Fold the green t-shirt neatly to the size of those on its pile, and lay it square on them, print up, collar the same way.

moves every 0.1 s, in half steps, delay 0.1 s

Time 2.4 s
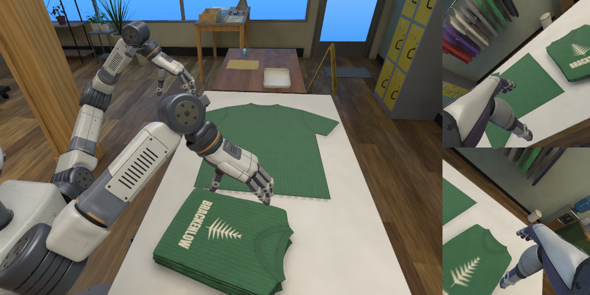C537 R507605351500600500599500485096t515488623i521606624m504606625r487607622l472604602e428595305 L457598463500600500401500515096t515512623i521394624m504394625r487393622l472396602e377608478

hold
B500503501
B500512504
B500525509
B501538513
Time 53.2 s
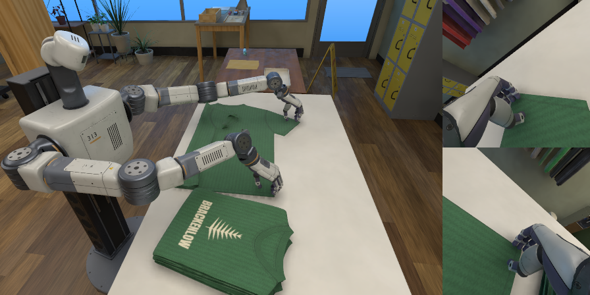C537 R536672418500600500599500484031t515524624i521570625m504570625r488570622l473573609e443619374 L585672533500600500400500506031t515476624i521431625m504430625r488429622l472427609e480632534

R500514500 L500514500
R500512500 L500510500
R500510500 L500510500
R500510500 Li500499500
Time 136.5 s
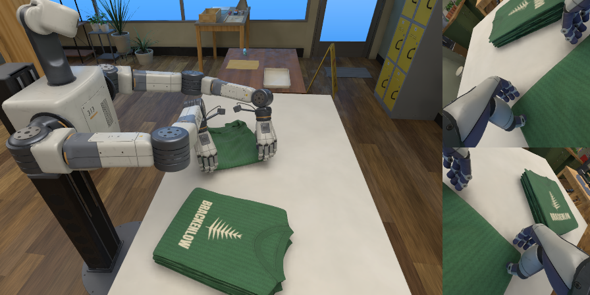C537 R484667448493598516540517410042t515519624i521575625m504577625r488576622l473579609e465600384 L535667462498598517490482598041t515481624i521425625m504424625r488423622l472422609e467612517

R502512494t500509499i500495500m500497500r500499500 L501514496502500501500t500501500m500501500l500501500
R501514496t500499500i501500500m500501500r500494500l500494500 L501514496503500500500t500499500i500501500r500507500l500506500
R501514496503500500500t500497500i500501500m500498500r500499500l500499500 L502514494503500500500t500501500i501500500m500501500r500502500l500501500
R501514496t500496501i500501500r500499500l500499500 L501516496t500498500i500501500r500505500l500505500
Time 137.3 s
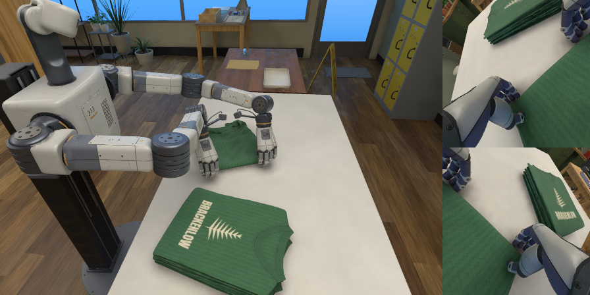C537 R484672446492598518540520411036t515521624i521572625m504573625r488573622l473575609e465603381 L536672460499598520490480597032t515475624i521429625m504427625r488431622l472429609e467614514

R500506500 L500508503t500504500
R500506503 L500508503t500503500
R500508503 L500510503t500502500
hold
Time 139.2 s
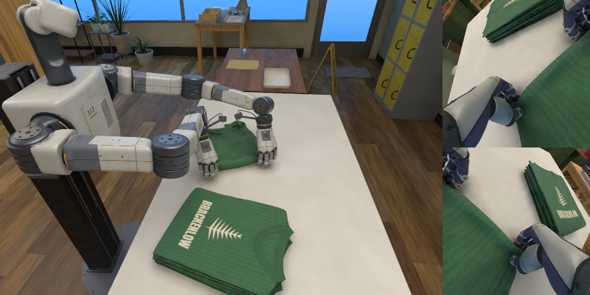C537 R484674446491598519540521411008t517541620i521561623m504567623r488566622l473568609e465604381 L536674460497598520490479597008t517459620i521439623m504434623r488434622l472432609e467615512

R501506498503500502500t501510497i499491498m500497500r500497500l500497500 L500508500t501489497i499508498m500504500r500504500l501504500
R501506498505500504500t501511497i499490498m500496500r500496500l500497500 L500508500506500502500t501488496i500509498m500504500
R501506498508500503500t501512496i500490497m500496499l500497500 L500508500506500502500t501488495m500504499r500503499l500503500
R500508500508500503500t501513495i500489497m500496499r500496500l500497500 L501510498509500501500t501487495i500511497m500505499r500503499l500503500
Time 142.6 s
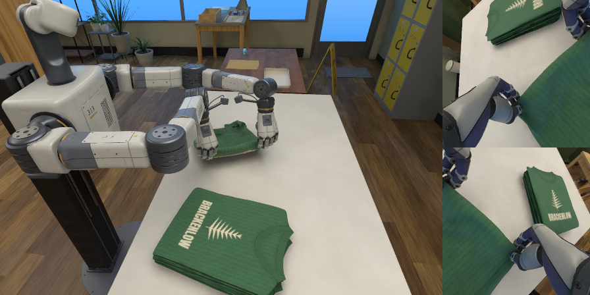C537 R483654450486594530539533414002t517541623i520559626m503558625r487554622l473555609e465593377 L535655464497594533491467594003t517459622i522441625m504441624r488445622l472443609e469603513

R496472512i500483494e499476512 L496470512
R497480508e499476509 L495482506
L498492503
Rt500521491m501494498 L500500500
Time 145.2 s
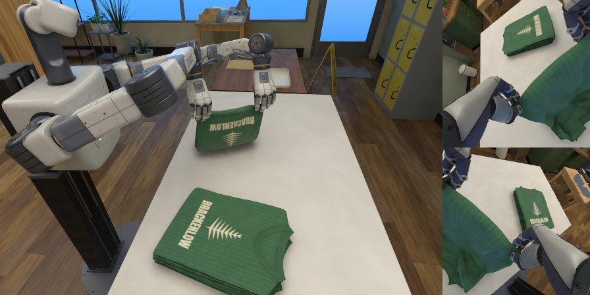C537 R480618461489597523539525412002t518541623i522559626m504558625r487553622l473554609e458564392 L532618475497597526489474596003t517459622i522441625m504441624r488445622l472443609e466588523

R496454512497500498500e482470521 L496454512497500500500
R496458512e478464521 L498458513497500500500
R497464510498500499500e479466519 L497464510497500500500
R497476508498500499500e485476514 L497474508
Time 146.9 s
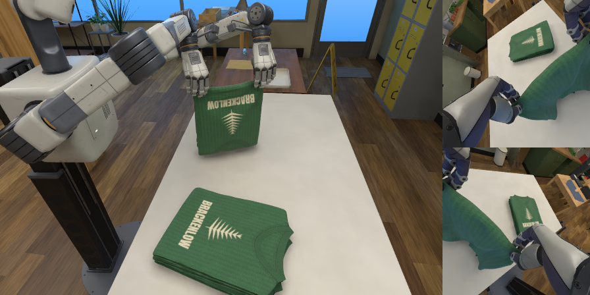C537 R479597464491597521540522411002t518541623i522559626m504558625r487553622l473554609e453544398 L531597478497597523489477597003t517458622i522441625m504441624r488445622l472443609e465572523

R500454500e500452500 L500452500e499452502
R500454500e500454500 L500452500e499452502
R500456500e500454500 L500454500e499454502
R500452500e500454500 L500452500e500454500
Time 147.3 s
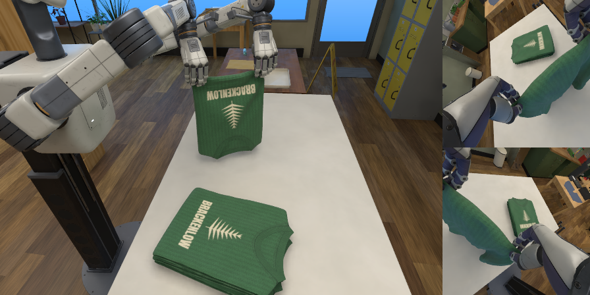C537 R479587464491597521540522411002t518541623i522559626m504558625r487553622l473554609e452535398 L531586478497597523490477597003t517458622i522441625m504441624r488445622l472443609e465562523

R500452500e500454500 L500454500e500454500
R500454500e500454500 L500454500e499456502
R500456500e500454500 L500454500e499454502
R498456499e500454500 L500456500e500456503
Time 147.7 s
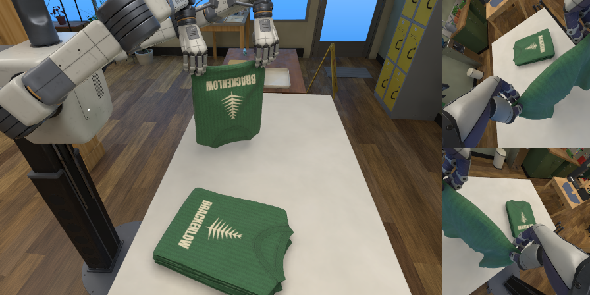C537 R479577464491597521540523411002t518541623i522559626m504558625r487553622l473554609e452526398 L531577478497597523490477597003t517458622i522441625m504441624r488445622l472443609e465553523

R498464499e503458500 L500464500e499460504
R500476500e503470500 L500476500e499472504
hold
hold
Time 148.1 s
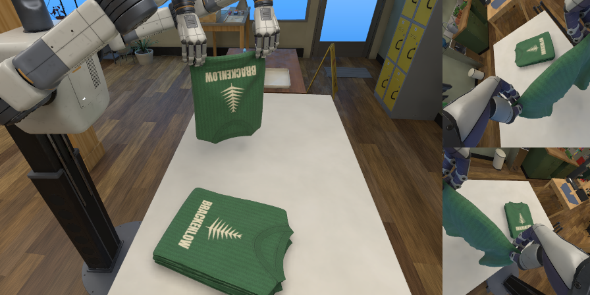C537 R479570464491597521540522411002t518541623i522559626m504558625r487553622l473554609e453518397 L531570478497597523489477597003t517458622i522441625m504441624r488445622l472443609e465545523

hold
hold
hold
hold
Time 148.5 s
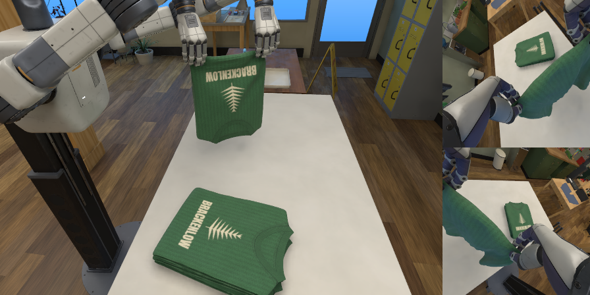C537 R480570464491597521540522411002t518541623i522559626m504558625r487553622l473554609e453517398 L531570478497597523489477597003t517458622i522441625m504441624r488445622l472443609e465545523

hold
hold
hold
hold
hold
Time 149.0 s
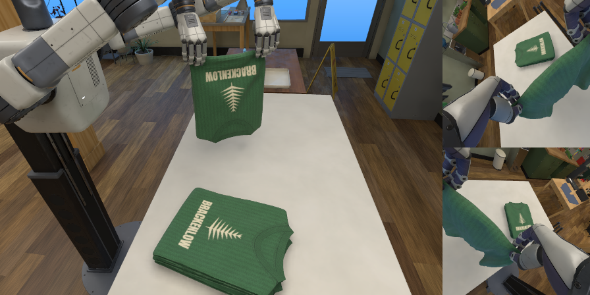C537 R479570464491597521540522411002t518541623i522559626m504558625r487553622l473554609e453517398 L531570478497597523490477597003t517458622i522441625m504441624r488445622l472443609e465545523

hold
hold
hold
hold
hold
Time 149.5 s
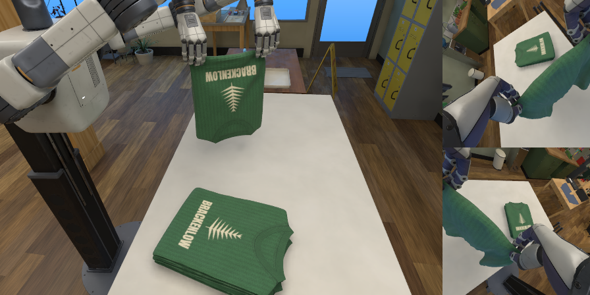C537 R479570464491597521540522411002t518541623i522559626m504558625r487553622l473554609e453517398 L531570478497597523490477597003t517458622i522441625m504441624r488445622l472443609e465545523

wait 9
B499495500
B498485500
B497473500
L498496489500500500500 B496463500
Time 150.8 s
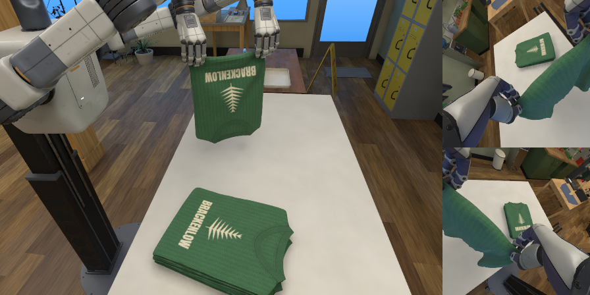C537 R479570463491598520540522411002t518541623i522559626m504558625r487553622l473554609e452517395 L531570477497597523489477597003t517458622i522441625m504441624r488445622l472443609e464545521

B495454500
B495447500
B494441500
B493436500
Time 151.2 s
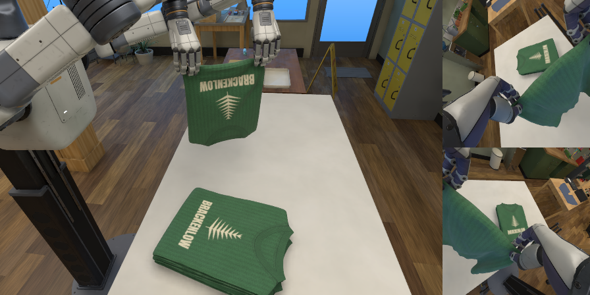C537 R476570440491597520540522411002t518541623i522559626m504558625r487553622l473554609e450517377 L527569454497597522490477597003t517458622i522441625m504441624r488445622l472443609e462545502

B493433499
B493432499
B493434500
B493437500
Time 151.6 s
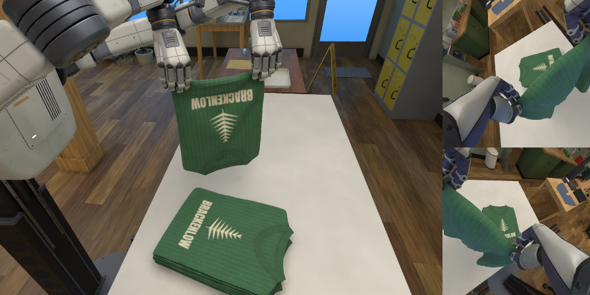C537 R471570411491597521540523411002t518541623i522559626m504558625r487553622l473554609e445517348 L523569424497597523490477597003t517458622i522441625m504441624r488445622l472443609e457545474

B493441500
B494448500
B496455500
B497463500
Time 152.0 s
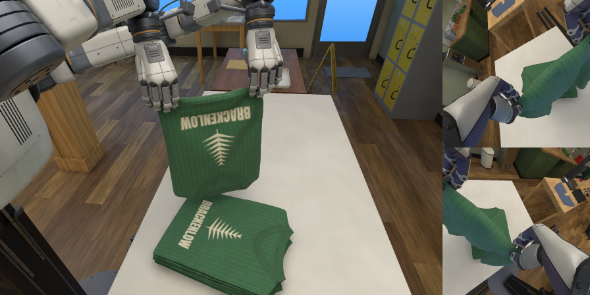C537 R467570387491597521540523411002t518541623i522559626m504558625r487553622l473554609e441517323 L518569400497597523490477597003t517458622i522441625m504441624r488445622l472443609e453545449

B497474500
R501500506 B498485500
hold
hold
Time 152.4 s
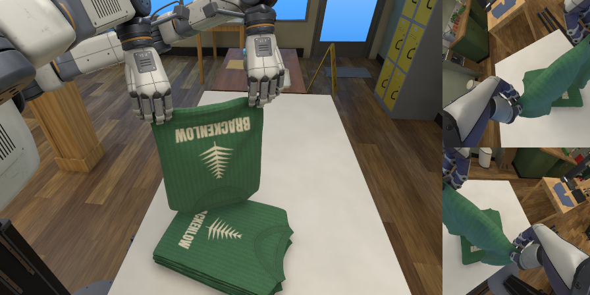C537 R466570376491597521540523411002t518541623i522559626m504558625r487553622l473554609e439517311 L517569390497597523490477597003t517458622i522441625m504441624r488445622l472443609e451545436

hold
hold
hold
hold
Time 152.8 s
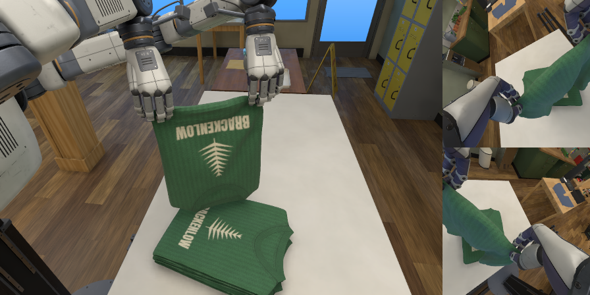C537 R466570378491597520540522411002t518541623i522559626m504558625r487553622l473554609e439517311 L517570392497597522490477597003t517458622i522441625m504441624r488445622l472443609e451545437

hold
hold
hold
hold
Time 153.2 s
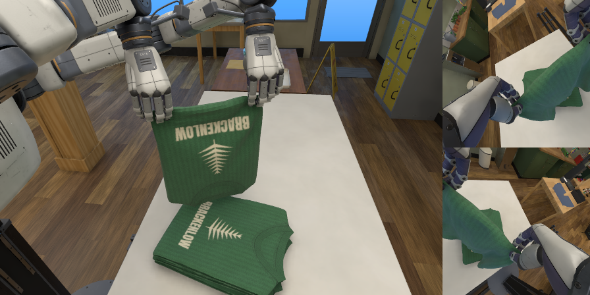C537 R465570377491597521540522411002t518541623i522559626m504558625r487553622l473554609e439517311 L517570391497597523490477597003t517458622i522441625m504441624r488445622l472443609e451545436

hold
hold
hold
hold
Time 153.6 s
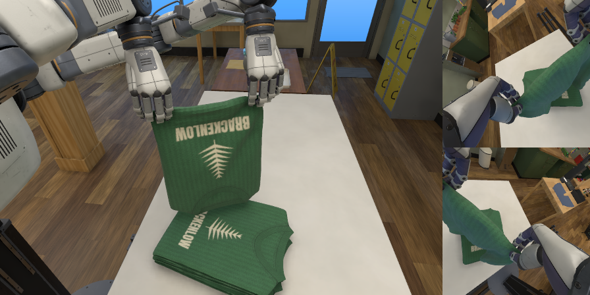C537 R465570377491597521540523411002t518541623i522559626m504558625r487553622l473554609e439517311 L517570391497597523490477597003t517458622i522441625m504441624r488445622l472443609e451545436

hold
hold
hold
hold
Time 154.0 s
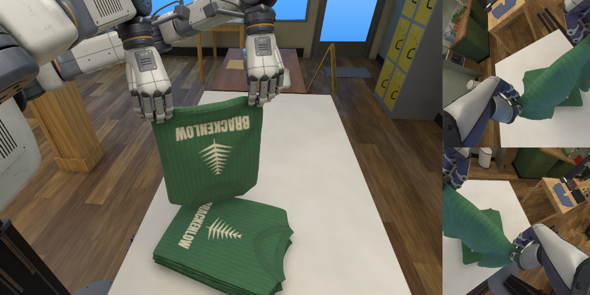C537 R466570377491597521540522411002t518541623i522559626m504558625r487553622l473554609e439517311 L517570391497597523490477597003t517458622i522441625m504441624r488445622l472443609e451545436

hold
hold
hold
hold
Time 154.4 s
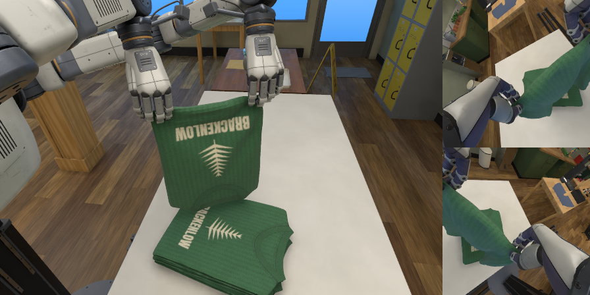C537 R465570377491597521540522411002t518541623i522559626m504558625r487553622l473554609e439517311 L517570391497597523490477597003t517458622i522441625m504441624r488445622l472443609e451545436

hold
hold
hold
hold
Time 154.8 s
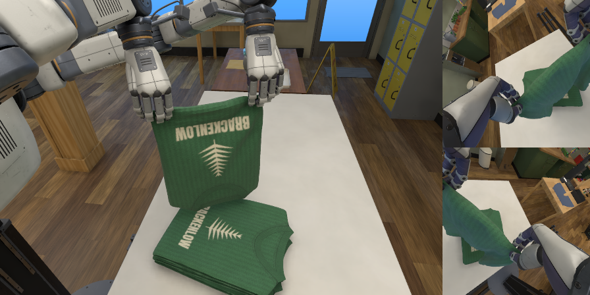C537 R465570377491597521540523411002t518541623i522559626m504558625r487553622l473554609e439517311 L517570391497597523490477597003t517458622i522441625m504441624r488445622l472443609e451545436

hold
hold
hold
hold
